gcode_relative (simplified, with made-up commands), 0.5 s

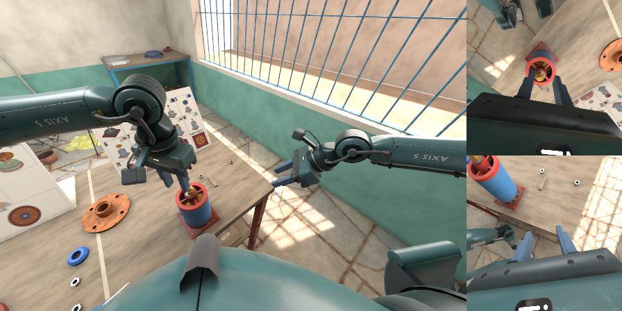R 397 -194 150, 29 56 -77, 89 -45 1, 46. L 356 88 223, 0 0 -100, 45 89 0, 36. Base. Camera 111 -13 531, 72 -11 -68, -15 -99 0

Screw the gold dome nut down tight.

T2 G91 G1 X-56.9 Y46.1 Z21.7
